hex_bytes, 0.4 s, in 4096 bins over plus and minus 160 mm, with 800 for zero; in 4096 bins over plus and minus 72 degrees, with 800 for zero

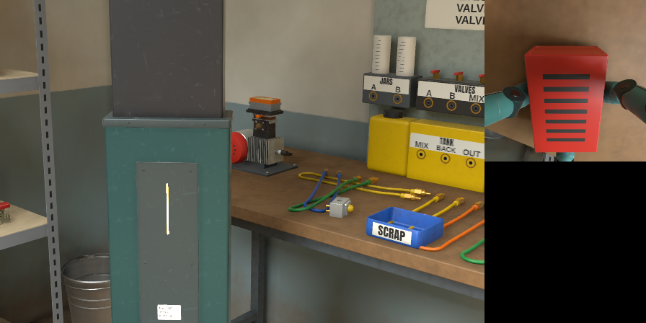R -174 479 1925, 0 100 0, -65 0 -76, 62, tips 0 -39 152, 35 20 152, -34 19 152. Base. Camera 505, 0 24 97, 100 -1 0

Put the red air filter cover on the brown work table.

8058017C78008008008C580073B8338DB88B84871887C843800800800
